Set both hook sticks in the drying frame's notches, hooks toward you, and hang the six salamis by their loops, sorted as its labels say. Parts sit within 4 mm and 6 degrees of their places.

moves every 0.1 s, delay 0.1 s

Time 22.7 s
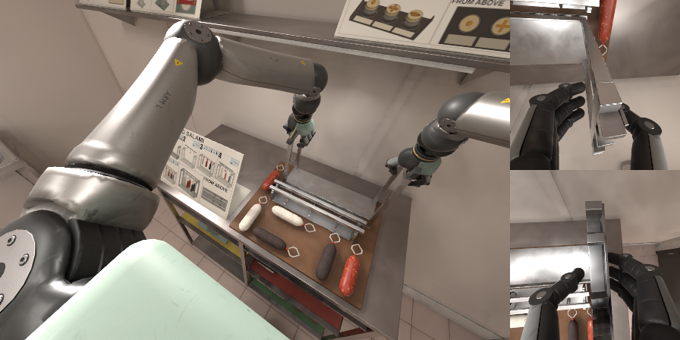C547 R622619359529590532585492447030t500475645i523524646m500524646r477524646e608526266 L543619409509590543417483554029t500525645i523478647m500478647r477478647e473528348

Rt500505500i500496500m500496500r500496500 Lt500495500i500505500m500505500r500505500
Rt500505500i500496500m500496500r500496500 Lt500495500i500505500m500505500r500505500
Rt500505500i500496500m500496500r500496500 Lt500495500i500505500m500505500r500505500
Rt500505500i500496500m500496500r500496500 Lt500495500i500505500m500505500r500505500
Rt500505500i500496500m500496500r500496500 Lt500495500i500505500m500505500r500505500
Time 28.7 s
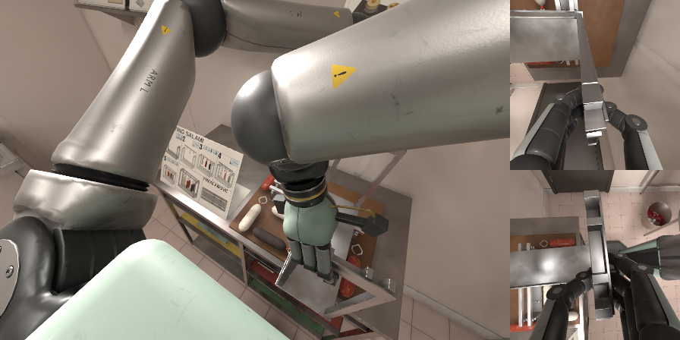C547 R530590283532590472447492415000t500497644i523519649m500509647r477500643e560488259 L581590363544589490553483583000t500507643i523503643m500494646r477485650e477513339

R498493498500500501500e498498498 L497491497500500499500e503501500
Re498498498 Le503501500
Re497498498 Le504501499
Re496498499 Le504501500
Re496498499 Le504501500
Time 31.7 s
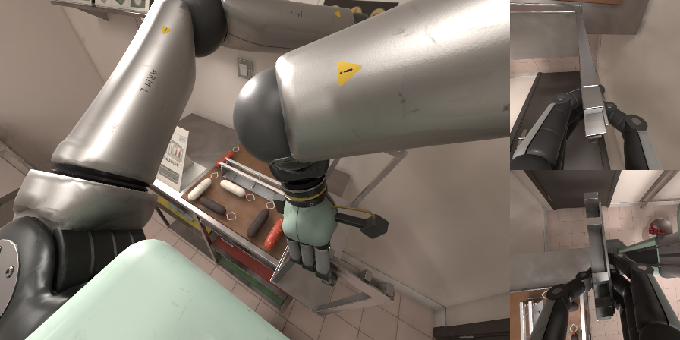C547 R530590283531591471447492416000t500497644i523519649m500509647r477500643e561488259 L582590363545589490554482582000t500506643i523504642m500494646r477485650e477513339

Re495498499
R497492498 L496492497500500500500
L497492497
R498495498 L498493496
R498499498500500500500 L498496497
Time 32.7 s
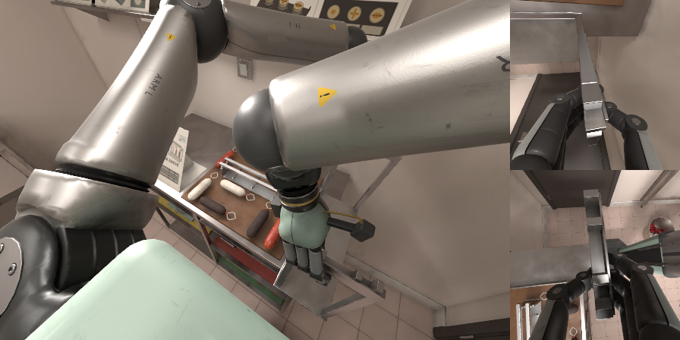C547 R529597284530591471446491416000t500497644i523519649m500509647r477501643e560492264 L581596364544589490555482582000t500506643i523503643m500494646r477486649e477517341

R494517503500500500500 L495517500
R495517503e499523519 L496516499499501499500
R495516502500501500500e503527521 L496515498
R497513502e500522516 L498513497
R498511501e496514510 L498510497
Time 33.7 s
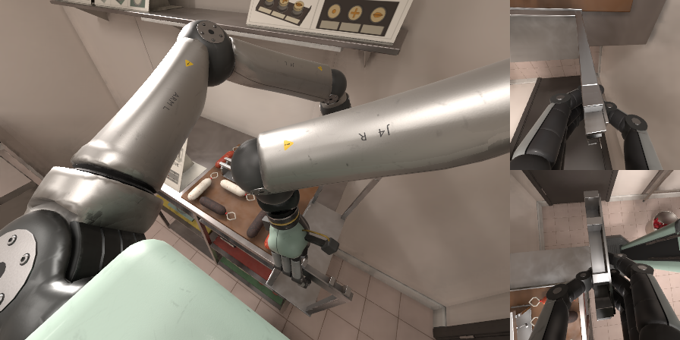C547 R526618288530591470444492418000t500497643i523519649m500509647r477500643e560511278 L580617366545589489556481581000t500506643i523503642m500494646r477486649e479527345

R495505500e496510505 L493508498499500501500
R494504502t500518489i500486494 L492507499t500481489m500512495
R493503502i500490496r500495498 L492505499t500482490m500513495r500513495
Ri500494498e498510505 L492503499r500509496
Ri500497499r500494497 L493503498i500501500
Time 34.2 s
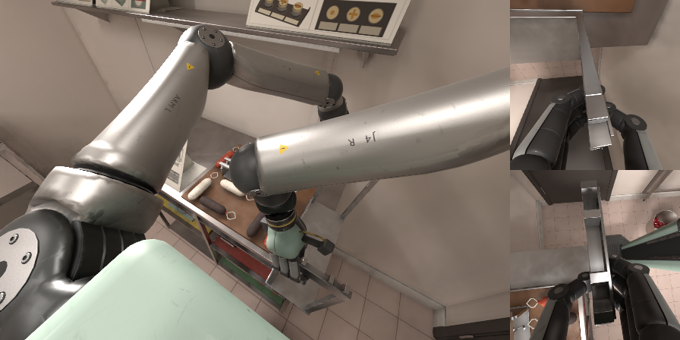C546 R525621289530591470444491418000t500501642i523508645m500512648r477499643e559515281 L579619368545589489556481581000t500504642i523505642m500493646r477496645e478529347

R496499502i500499500 Lr500507497
R496499501r500494497 Lt500482490
hold
R496497501 L494501498t500482489i500501499
R496494501t500516490 L494498498m500515493
R496491501 L494494497
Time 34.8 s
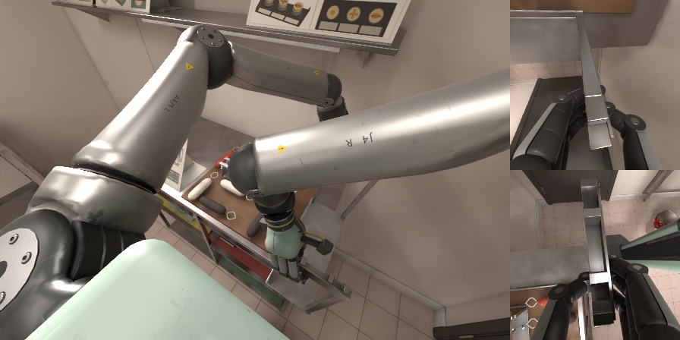C546 R525620289530591470445491417000t500501641i523508645m500512648r477499643e559515282 L579619368545589489556482581000t500504642i523505642m500492647r477497646e478529347

R496488501r500493496 L495491497r500507497
R497486499i500496498m500482493e498491496 L497489496m500515494
R499486497i500492497e498488494 L499487494t500482489r500509496
R502487495i500485493r500496498e499489494 L501487493t500483490r500513493
R503489495e501492496 L502487492
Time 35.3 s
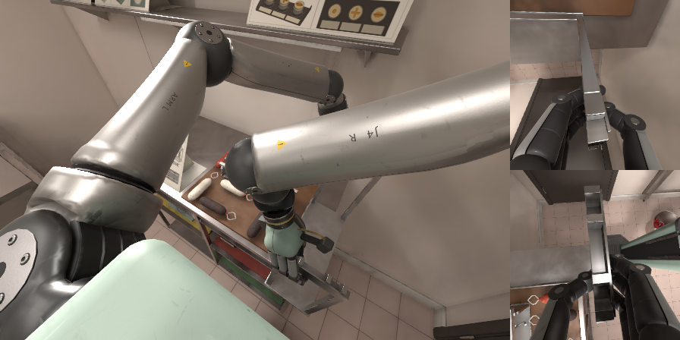C547 R524618288530591470445491417000t500500642i523515648m500512648r477499643e559512278 L578617367544589489556483581000t500504642i523505641m500492647r477493648e478528345

R503491495e500494497 L502490492r500515492
R503492495e498492496 L502492493
R503493496e496491495 L502492493
R502493496e496491495 L502491493
R502493496e497492495 L501491493
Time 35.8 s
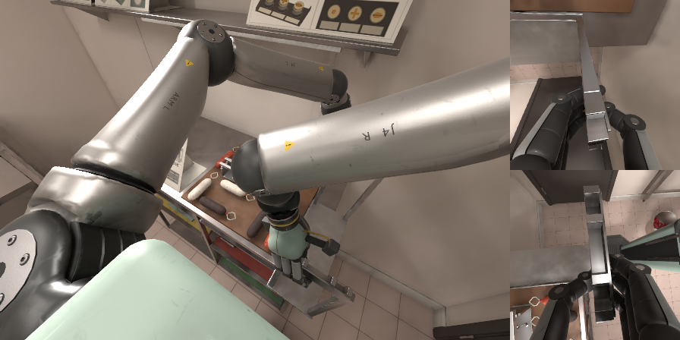C547 R526617287530591471444491417000t500500643i523515648m500512648r477499643e560509277 L580617366544589489556482581000t500504643i523505641m500492647r477493647e479527345

R502492496e499494496 L500492493
R502492496e500496497 L500492494
Re499497499
hold
hold
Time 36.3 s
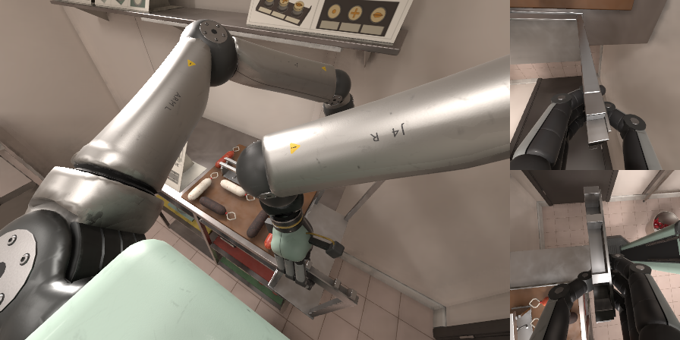C547 R527617286530591471444491417000t500500643i523515648m500511648r477499643e560508276 L581616365544589489556482581000t500504643i523505641m500492647r477493647e480527344

hold
hold
Re504507504
Re508513507
Re511517509 L499492495
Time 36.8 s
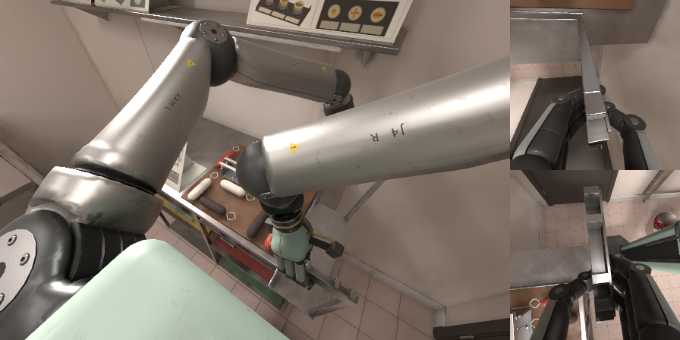C547 R527617286530591471444491417000t500500643i523515648m500511648r477499643e560508276 L581616365544589489556482581000t500504643i523505641m500492647r477493647e480527344

R500494498e510517509 L499494495
R501497498e499502501 L500496495
R501497497e493493497 L499496495
R500496497e493493497 L498495494
R500496497e493492496 L498495494
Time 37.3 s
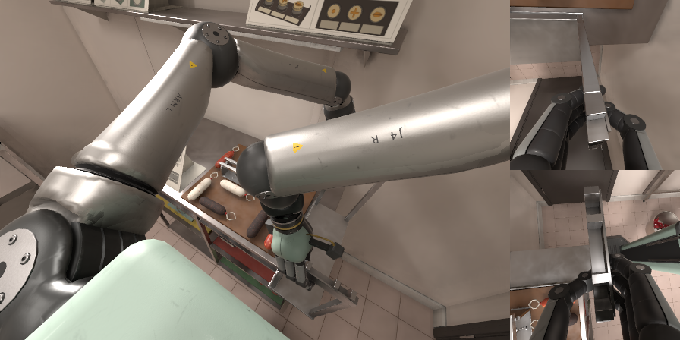C547 R528618286530591470444491417000t500500643i523515648m500511648r477499643e562512278 L581618365544589489556482581000t500504643i523505641m500492647r477493647e480528344

R500496497e494494497 L499495494
R501496497e496496498 L500496495
R501497498e497498499 L500496495
R501497498e497500500 L499497496
R500499498e497502501 L498499496
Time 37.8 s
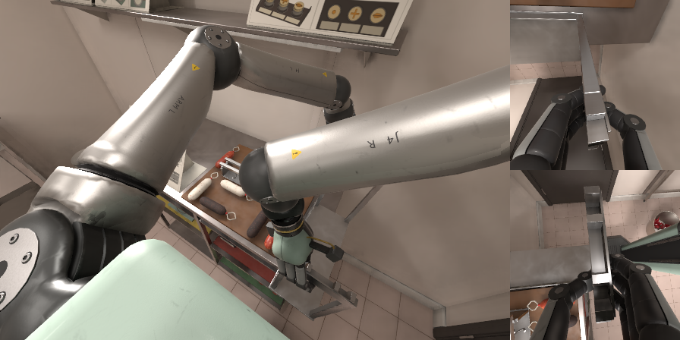C547 R528620286530591471444491418000t500500643i523515648m500512648r477499643e561511278 L582619364544589489556482581000t500504643i523505641m500492647r477493647e481529345

R500500499i500485494e497503502 L498501496r500514493
R499502499e496504502 L497502497
R498502500 L496503498i500501500r500512495
R497502501i500489495 L495504499r500511495
R496501502i500492497e497512507 L494504499t500482489m500516493
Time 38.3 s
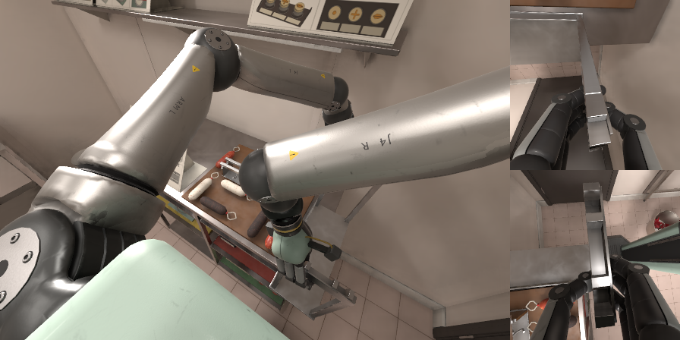C547 R528621287530591470444491418000t500501642i523510646m500512648r477498642e561512279 L582620365545589489556482581000t500504642i523506641m500492647r477496646e482530346

R495501502i500494497 L493504500r500509496
R495500503i500495498 L493504500
R495499502t500516489e496511505 L493503499r500507497
R495499501r500498499 L493502499i500501500r500505498
R496499501t500516489 L494502499t500482489r500504499
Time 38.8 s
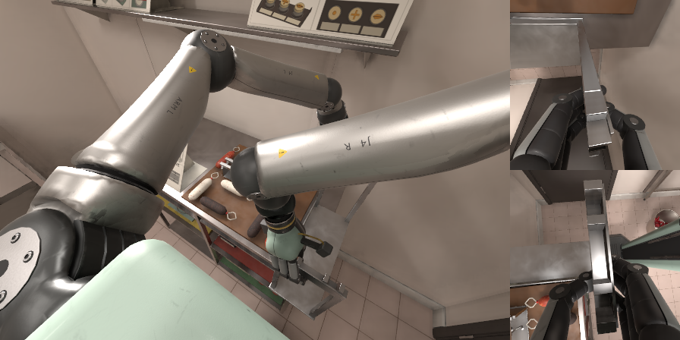C547 R525623289530591470444492417000t500502642i523508645m500513648r477497642e560517282 L579621367545588489556482581000t500503642i523507641m500492647r477500644e480531347

Ri500496499
Rr500497499 L494502498
hold
Rm500481492
R499505498t500511493i500498499m500487495r500498499 L496508497t500488493m500511496r500503499
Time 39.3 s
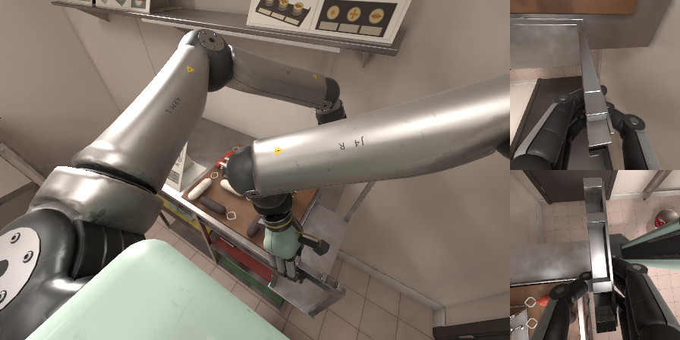C547 R524623290530591470444491417000t500502642i523508645m500513648r477497642e559518283 L578621368545589489556482581000t500503642i523507641m500492647r477500645e478531347

Rt500503499i500499500m500497499r500499500 Lt500497499m500503499r500501500
Rt500499500i500502500m500501500r500501500 Lt500501500i500499500m500500499r500498500
R499499499i500503501 Lm500500499
Rt500499500r500502500 Lt500501499i500498500m500500499r500497500
Rt500499500i500503501m500500499 Lt500501499i500498500m500499500r500497500
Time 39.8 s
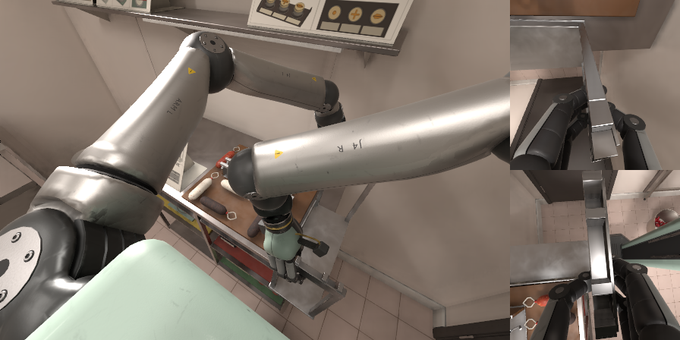C547 R524624289530591470444491417000t500501642i523507645m500515649r477498642e560519283 L578623367545589489556482581000t500504643i523507641m500490648r477500645e479532348

Rt500497499i500505500m500503499r500504500 Lt500503500i500496501m500497500r500495501
Rt500488501i500509501m500505499r500512502 Lt500509501i500486503m500495500r500489501
Rt500483502i500512501m500507499r500519503 Lt500514502i500481504m500492499r500485501
Rt500481502i500514501m500508499r500523503 Lt500516502i500480504m500491499r500484501
Rt500482502i500514501m500509500r500518503 Lt500517502i500482503m500489499r500485501
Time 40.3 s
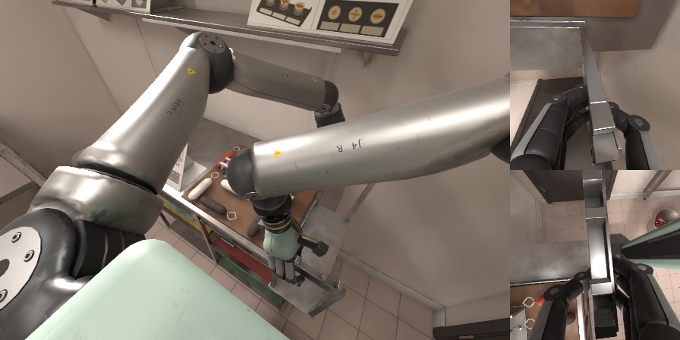C547 R524624289530591470444491417008t500492643i523516646m500519647r477507644e559519283 L578624367545589489556482581008t500511643i523496643m500485647r477491645e479532347

Rt500483501i500514500m500510499r500514501 Lt500516501i500483502m500489500r500486501
Rt500485501i500512500m500510500r500510501 Lt500514501i500484501m500489500r500487501
Ri500507500m500507500 Lt500509500
Ri500503500m500503500r500504500 Lt500504500r500495500
Ri500499500m500499500
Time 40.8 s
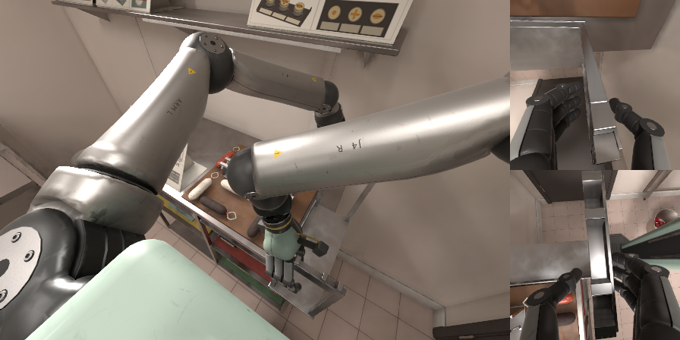C547 R524624289530591470444491417043t500470645i523534647m500532647r477529646e559519283 L578624367544589489556482581043t500531645i523472647m500471647r477471647e479532348

R500498498 L500497499
R500493498i500497500r500501500 L500493499
R500486498 L500486498
R500477498e499483492 L501477498
R500470498e499478489 L501469498
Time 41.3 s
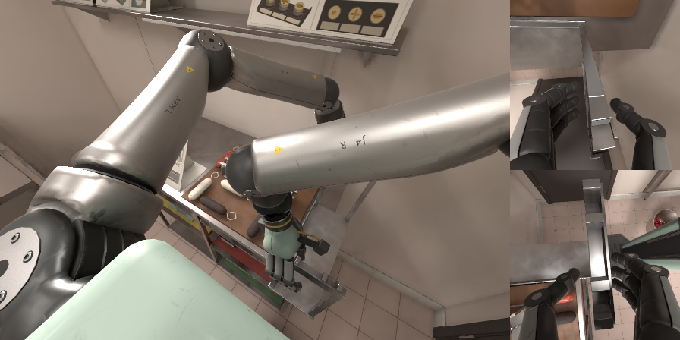C547 R524621289530591470444491417045t500468645i523532647m500531647r477531646e560517282 L578621367545589489556482581046t500532645i523469647m500469647r477469647e478530347

R500464498e500476486 L500464498
R503464498e499471481 L498464497
R510467501501500501500e501466476 L494467495501500502500
R519472504503500502500e508464472 L487472491501500504500
R531480507505500504500e524472473 L477479485502499506500
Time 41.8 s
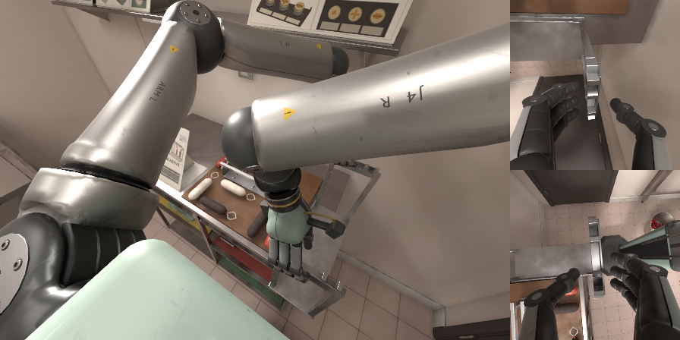C547 R526603290529591471445492417045t500468645i523531647m500531647r477531646e560501273 L577603367544589489556482581046t500532645i523469647m500469647r477469647e476520344

R541487510507499506500e539484476 L468486480503499509500e485476491
R548492512508499507500e548492477 L461491477503499511500e483476490
R551494512508499507500e549496476 L459494475503499511500e483479490
R552494513508499507500e548499474 L456495474503499512500
R551494513508499507500e546502472 L455495473503499512500
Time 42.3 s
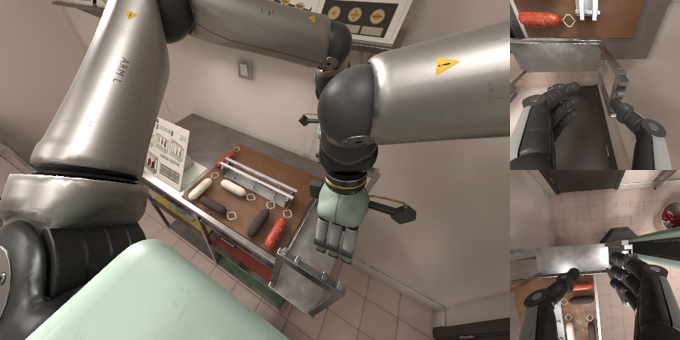C547 R548597297519597483446496416045t500468645i523531647m500531647r477531646e581492259 L558596357529595495557487581046t500532645i523469647m500469647r477469647e466508340

R551495513509499507500e547508473 L455494473503499512500
R549495513509499507500 L457495473503499512500
R548496516509499507500 L461496470503499512500
R540497521509499507500 L470497466503499512500
R528498529509500507500 L480500461503499512500
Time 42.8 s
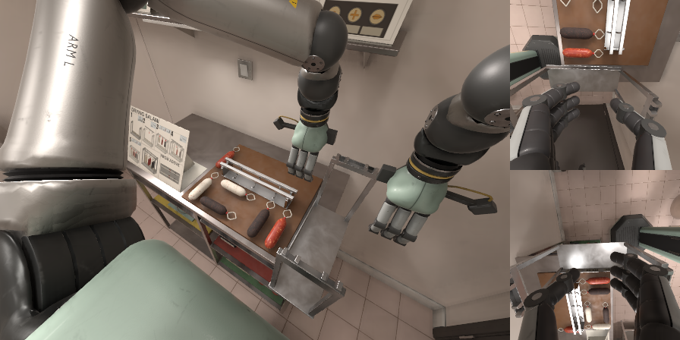C546 R575595306505600499448502415045t500468645i523531647m500531647r477531646e605496244 L535594343509600501558494581046t500532645i523469647m500469647r477469647e457498334

R518500537509500507500 L490502455503499513500e530486483
R507503544509499507500 L497503451503499512500e540487480
R501504549509499507500 L501504447503499512500e544490479
R498504550510499507500 L503505446503499511500
R497504552510499507500 L502505446503499511500
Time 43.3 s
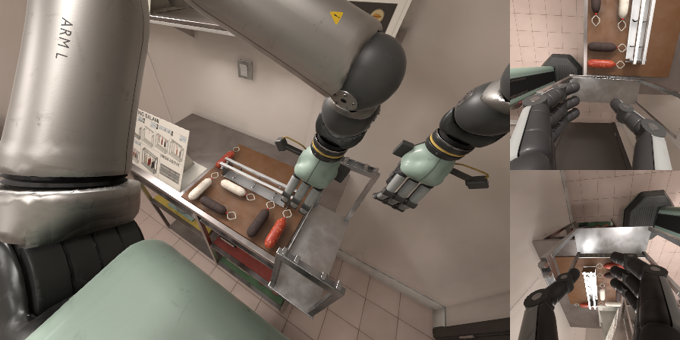C546 R583596328491599515448508415045t500468645i523531647m500531647r477531646e611504246 L529595319486599508557501582046t500532645i523469647m500469647r477469647e471491325

R496504551510499508500 L502504447503499511500
R496504550510499508500e496520523 L502504448502499511500
R497504546509499507500 L502505451502499510500
R497503539508500506500 L501504459502499509500
R496502528506500504500 L500503470501500506500
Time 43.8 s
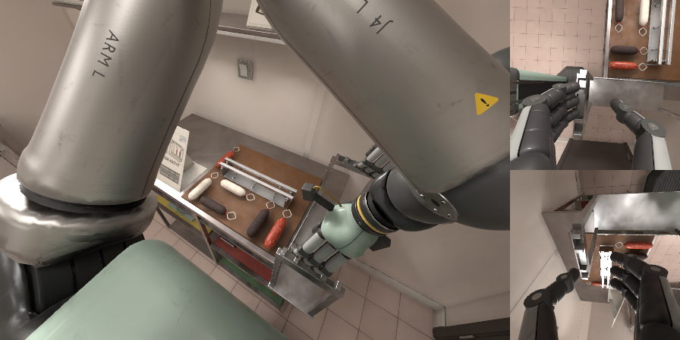C546 R582599356477593530448514416045t500468645i523531647m500531647r477531646e609515258 L530598292466593514554507584046t500532645i523469647m500469647r477469647e496492311

R496501518504500503500 L499501481501500504500e514502485
R496499508 L498500492e506500492
Le501500499
hold
hold
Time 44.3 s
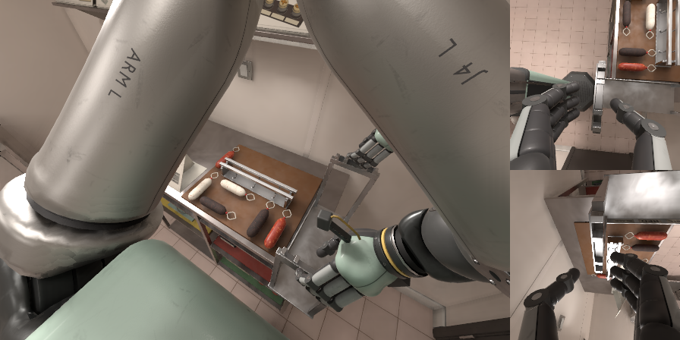C546 R581599365472589535447517417045t500468645i523531647m500531647r477531646e607519262 L530599283460590516554509584046t500532645i523469647m500469647r477469647e503493304

hold
R499504499 L498504500
R500509499 L498509500
R501516499501501499500 L498515502500501500500
R502521499 L497520503
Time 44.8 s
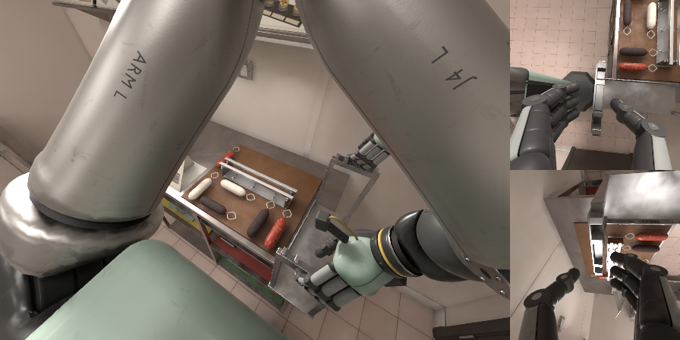C546 R582601365472589536447517417045t500468645i523531647m500531647r477531646e608520263 L530601283460590516554509584046t500532645i523469647m500469647r477469647e504494305

R501525498 L497523503500501500500
R501525498500501499500 L497524503
R500523499 L498522501
R500520499 L498519500
R499518499 L498517499
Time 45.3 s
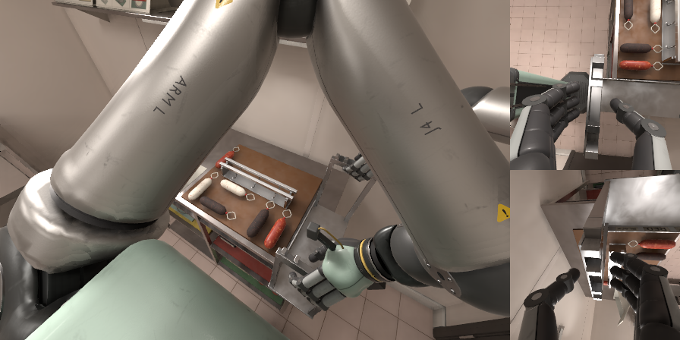C546 R583613364474589537446518418045t500468645i523531647m500531647r477531646e610527264 L529612285459590516554510583046t500532645i523469647m500469647r477469647e509501307

R499515499 L498515499
R499511499 L499511499
R499507500 L499507500
hold
R498500499 L498500499
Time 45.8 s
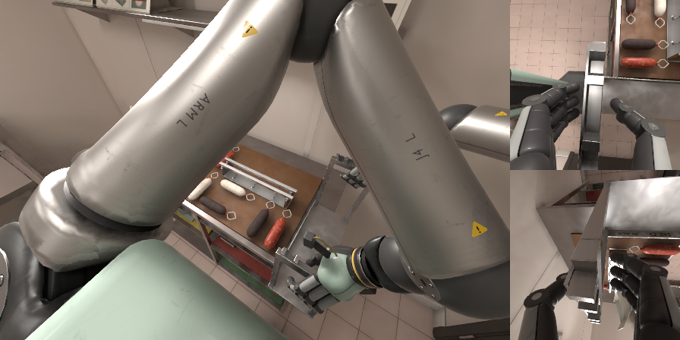C546 R583622365474589537446518418045t500468645i523531647m500531647r477531646e611532265 L529620285460590516554510583046t500532645i523469647m500469647r477469647e513506309

hold
hold
Rt500502500i500498500m500498500r500499500 Lt500498500i500502500m500502500r500502500
Rt500505500i500495500m500495500r500495500 Lt500495500i500505500m500505500r500505500
Ri500495500m500495500
Rt500505500i500495500m500495500 Lt500495500i500505500m500505500r500505500
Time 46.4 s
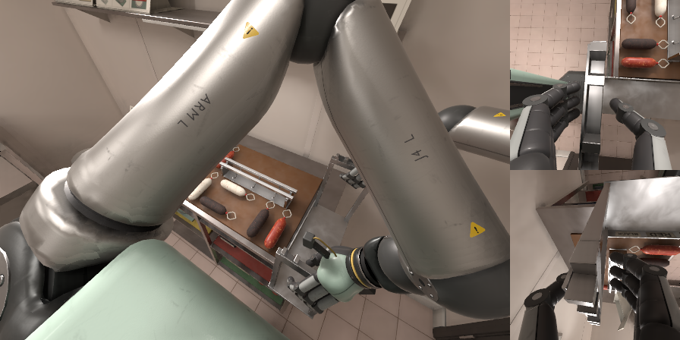C546 R583622365474589537446518418043t500469645i523530647m500529647r477530646e611532265 L529620285460590516555510583043t500531645i523470647m500470647r477471647e513506309

Rt500505500i500495500m500495500r500496500 Lt500495500i500505500m500505500r500505500
Rt500505500i500495500m500495500r500496500 Lt500495500i500505500m500505500r500505500
Rt500505500i500495500m500495500r500496500 Lt500495500i500505500m500505500r500505500
Rt500505500i500495500m500495500r500496500 Lt500495500i500505500m500505500r500505500
Rt500505500i500495500m500495500r500496500 Lt500495500i500505500m500505500r500505500
